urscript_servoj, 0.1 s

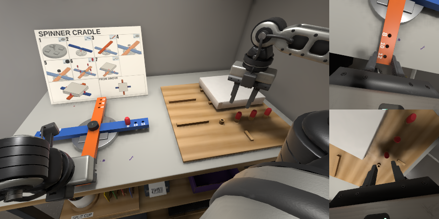R joints 80 113 -75 117 -84 93 80, 241 -501 105, 0 0 -100, -97 -26 0, 40. L joints 110 14 -119 120 -107 55 -98, 369 -10 27, 30 -17 -94, -49 -87 0, 36. Torso joints 379. Base. Head -40 40. Camera 105 -55 401, 58 -49 -64, -65 -76 0
servoj([1.3928, 1.9730, -1.3084, 2.0392, -1.4643, 1.6309, 1.3906]) # right
rq_move(163) # right
servoj([1.9173, 0.2416, -2.0716, 2.0947, -1.8653, 0.9684, -1.7031]) # left
rq_move(172) # left
set_torso([0.379])
set_base([0.000, 0.000, 0.0000])
set_head([-0.7038, 0.7010])

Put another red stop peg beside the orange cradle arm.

servoj([1.3666, 1.9994, -1.3772, 2.0310, -1.4922, 1.5445, 1.3514]) # right
servoj([1.9173, 0.2419, -2.0716, 2.0947, -1.8664, 0.9684, -1.7020]) # left
rq_move(252) # left
set_base([0.000, 0.000, 0.0001])
set_head([-0.7013, 0.7014])
